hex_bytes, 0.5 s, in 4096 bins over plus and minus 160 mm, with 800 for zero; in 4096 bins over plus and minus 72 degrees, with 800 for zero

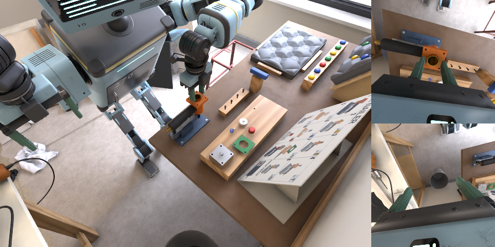R -342 405 289, 0 100 0, 70 0 72, 110. L -8 604 555, -1 100 1, 70 0 72, 39. Base. Camera 768, -7 82 57, 100 8 0

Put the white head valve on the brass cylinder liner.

8008008008008008000004E997D7C8800800800973800800800
